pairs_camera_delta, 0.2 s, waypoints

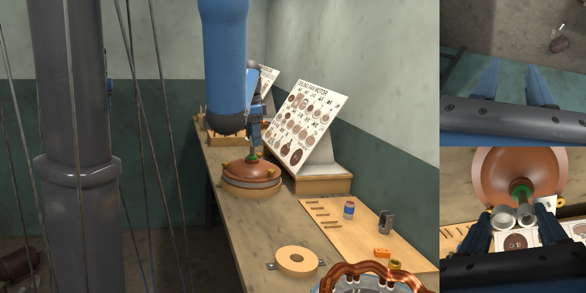R 116 -27 1163, 11 93 34, -16 -32 93, 64. L -449 -137 1312, -7 84 54, -98 4 -19, 40. Base. Camera 515, 2 -95 -32

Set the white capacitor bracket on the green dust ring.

R: position x=-1 y=+4 z=+1 rotation rx=+0.0 ry=+0.7 rz=-0.3 grip=-6 | L: position x=+0 y=+0 z=+0 rotation rx=+0.0 ry=+0.5 rz=+0.1
